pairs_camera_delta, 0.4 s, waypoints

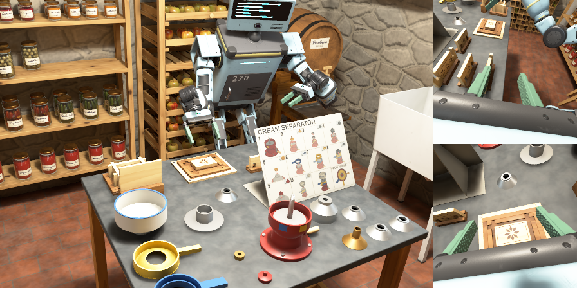R -46 -21 1737, 33 89 -30, -88 18 -45, 110. L 337 -198 2030, -80 56 -22, -46 -34 82, 51. Base. Camera 892, 5 -90 -44

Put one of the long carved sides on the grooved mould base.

R: position x=+0 y=+0 z=+0 | L: position x=-9 y=+98 z=-27 rotation rx=+7.0 ry=+0.3 rz=-3.3 grip=-11
